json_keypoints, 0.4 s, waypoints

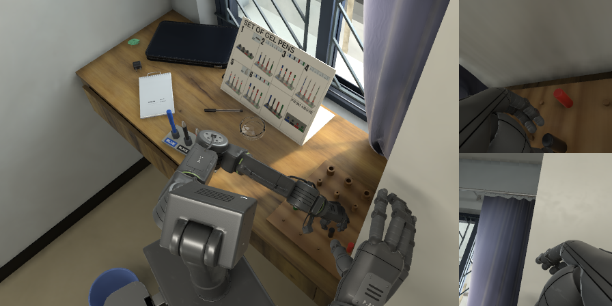R 237 -122 1640, 53 74 -42, 65 -3 76, 81, tips 13 -10 103, 18 89 104, 3 90 105, -11 90 102, -24 88 86. L 465 112 945, 0 0 -100, -88 48 0, 26, tips 12 -20 105, 20 -59 106, 5 -59 105, -8 -34 55, -18 -33 50. Base. Camera 5 -276 2165, 22 53 -82, 87 -49 -8
{"right": {"points": [173.2, -210.3, 1690.3, 204.1, -120.5, 1601.3, 269.1, -123.2, 1678.0], "thumb": [12.6, -10.4, 103.3], "index": [17.7, 89.0, 104.3], "middle": [3.3, 89.6, 105.3], "ring": [-10.5, 89.9, 102.2], "little": [-23.7, 87.9, 85.8]}, "left": {"points": [465.0, 112.1, 1065.3, 445.0, 123.1, 945.2, 485.6, 100.8, 945.3], "thumb": [12.4, -19.7, 104.7], "index": [20.0, -58.9, 105.6], "middle": [5.3, -58.6, 104.9], "ring": [-7.9, -33.7, 55.2], "little": [-18.2, -33.0, 50.0]}, "base": [0.0, 0.0, 0.000]}

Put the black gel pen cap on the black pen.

{"right": {"points": [173.1, -209.8, 1690.3, 204.0, -120.0, 1601.4, 269.1, -122.8, 1678.1], "thumb": [12.5, -10.3, 103.3]}, "left": {"points": [464.5, 112.3, 1044.0, 443.5, 122.7, 924.1, 484.7, 100.8, 924.0], "thumb": [12.5, -19.8, 104.8], "middle": [5.3, -58.3, 104.9], "ring": [-7.9, -33.7, 55.3], "little": [-18.0, -33.0, 49.4]}, "base": [0.1, 0.0, 0.000]}
